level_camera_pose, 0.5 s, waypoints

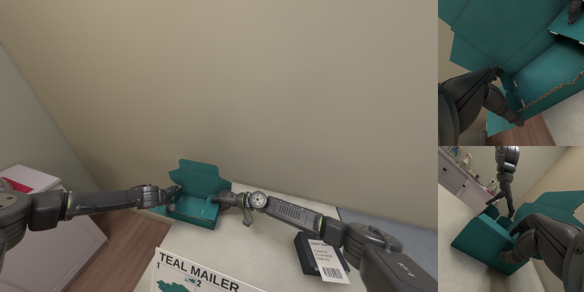R -10 585 398, -49 85 20, -79 -53 32, 24, tips 12 14 105, 12 66 105, 5 36 62, -8 34 55, -18 33 49. L -207 591 406, -1 100 1, -19 1 -98, 81, tips 5 3 104, 18 -110 89, 3 -111 91, -11 -111 88, -26 -105 71. Base. Camera 1447, 0 55 83, 100 0 0
R498646349451585520421447532024t500500500i500500500m500500500r500500500l500500500 L448648352499600501481501402081t500500500i500500500m500500500r500500500l500500500 B500500500

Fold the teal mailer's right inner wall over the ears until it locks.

R496649350472595512412469536024i500499500m500500499 L448648352499600499481499402081t501499500m500501501
